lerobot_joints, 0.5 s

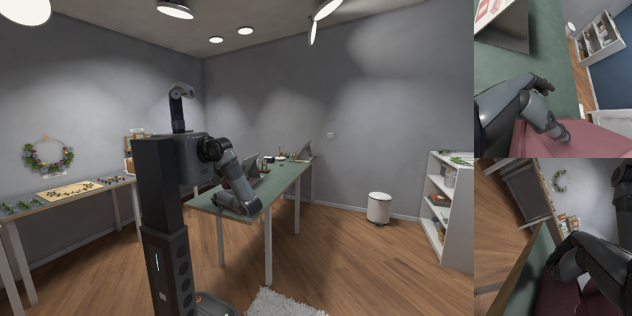R joints 2 32 -60 111 27 -18 -44, 394 95 44, 52 32 -79, -7 94 33, 0, tips 16 40 123, 24 52 125, 6 50 124, -13 52 121. L joints 58 52 -75 81 128 -32 41, 617 87 154, -32 -89 -34, -84 9 54, 90, tips 18 6 124, 29 -101 125, 6 -101 125, -17 -101 121. Torso joints 758. Base. Camera -640 -726 649, 83 52 -20, 52 -85 -4
{"right_j1.pos": 2.2, "right_j2.pos": 31.8, "right_j3.pos": -60.0, "right_j4.pos": 110.8, "right_j5.pos": 26.6, "right_j6.pos": -18.5, "right_j7.pos": -44.2, "right_grip.pos": 0, "right_thumb_x.pos": 16.0, "right_thumb_y.pos": 40.4, "right_thumb_z.pos": 122.7, "right_index_x.pos": 23.9, "right_index_y.pos": 51.6, "right_index_z.pos": 124.8, "right_middle_x.pos": 5.6, "right_middle_y.pos": 50.5, "right_middle_z.pos": 124.1, "right_ring_x.pos": -13.0, "right_ring_y.pos": 51.9, "right_ring_z.pos": 121.1, "left_j1.pos": 58.3, "left_j2.pos": 52.5, "left_j3.pos": -75.1, "left_j4.pos": 80.6, "left_j5.pos": 128.0, "left_j6.pos": -32.2, "left_j7.pos": 40.9, "left_grip.pos": 94, "left_thumb_x.pos": 17.8, "left_thumb_y.pos": 5.8, "left_thumb_z.pos": 123.9, "left_index_x.pos": 28.5, "left_index_y.pos": -100.7, "left_index_z.pos": 124.9, "left_middle_x.pos": 5.6, "left_middle_y.pos": -101.3, "left_middle_z.pos": 124.8, "left_ring_x.pos": -17.4, "left_ring_y.pos": -100.6, "left_ring_z.pos": 121.2, "t1.pos": 758.2, "forward.pos": 0.0, "left.pos": 0.0, "turn_left.pos": 0.0}

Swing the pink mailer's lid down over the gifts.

{"right_j1.pos": 2.2, "right_j2.pos": 31.7, "right_j3.pos": -60.0, "right_j4.pos": 110.6, "right_j5.pos": 26.6, "right_j6.pos": -18.3, "right_j7.pos": -44.3, "right_grip.pos": 0, "right_thumb_x.pos": 16.4, "right_thumb_y.pos": 42.1, "right_thumb_z.pos": 122.2, "right_index_x.pos": 23.8, "right_index_y.pos": 50.0, "right_index_z.pos": 124.3, "right_middle_x.pos": 5.6, "right_middle_y.pos": 50.1, "right_middle_z.pos": 123.9, "right_ring_x.pos": -13.4, "right_ring_y.pos": 51.9, "right_ring_z.pos": 121.0, "left_j1.pos": 59.3, "left_j2.pos": 53.8, "left_j3.pos": -77.7, "left_j4.pos": 83.0, "left_j5.pos": 128.2, "left_j6.pos": -30.8, "left_j7.pos": 40.9, "left_grip.pos": 97, "left_thumb_x.pos": 15.9, "left_thumb_y.pos": 9.1, "left_thumb_z.pos": 123.0, "left_index_x.pos": 28.7, "left_index_y.pos": -100.6, "left_index_z.pos": 124.9, "left_middle_x.pos": 5.6, "left_middle_y.pos": -101.5, "left_middle_z.pos": 124.8, "left_ring_x.pos": -17.7, "left_ring_y.pos": -101.1, "left_ring_z.pos": 121.1, "t1.pos": 759.2, "forward.pos": 0.0, "left.pos": 0.0, "turn_left.pos": 0.0}
